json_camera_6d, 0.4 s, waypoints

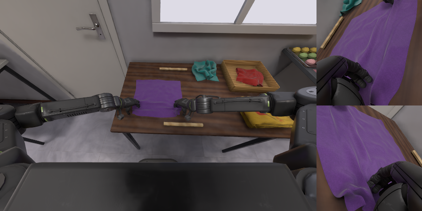R 129 29 641, -1 52 86, -59 -70 41, 57, tips 13 4 105, 18 74 105, 3 74 105, -10 74 102, -23 73 92. L -149 27 644, 1 52 86, -70 61 -36, 56, tips 13 -5 104, 18 -73 105, 3 -73 105, -11 -74 102, -22 -73 92. Base. Head 0 58. Camera 1334, 0 -53 -85
{"right": {"position": [0.129, 0.029, 0.641], "rotation": [-0.807, 0.500, -0.314, -0.590, -0.696, 0.409], "gripper": 0.057, "thumb": [0.013, 0.004, 0.105], "index": [0.018, 0.074, 0.105], "middle": [0.003, 0.074, 0.105], "ring": [-0.010, 0.074, 0.102], "little": [-0.023, 0.073, 0.092]}, "left": {"position": [-0.149, 0.027, 0.644], "rotation": [0.710, 0.599, -0.370, -0.704, 0.612, -0.360], "gripper": 0.056, "thumb": [0.013, -0.005, 0.104], "index": [0.018, -0.073, 0.105], "middle": [0.003, -0.073, 0.105], "ring": [-0.011, -0.074, 0.102], "little": [-0.022, -0.073, 0.092]}, "base": [0.000, 0.000, 0.000], "head": [0.002, 1.011]}

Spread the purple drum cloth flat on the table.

{"right": {"position": [0.130, 0.031, 0.640], "rotation": [-0.807, 0.499, -0.316, -0.590, -0.702, 0.400], "gripper": 0.057, "thumb": [0.013, 0.005, 0.105], "index": [0.018, 0.074, 0.105], "middle": [0.003, 0.074, 0.105], "ring": [-0.010, 0.074, 0.102], "little": [-0.023, 0.075, 0.092]}, "left": {"position": [-0.150, 0.028, 0.643], "rotation": [0.709, 0.599, -0.371, -0.705, 0.611, -0.360], "gripper": 0.056, "thumb": [0.013, -0.005, 0.104], "index": [0.018, -0.074, 0.105], "middle": [0.003, -0.074, 0.105], "ring": [-0.011, -0.074, 0.102], "little": [-0.023, -0.076, 0.091]}, "base": [0.000, 0.000, 0.000], "head": [0.003, 1.010]}
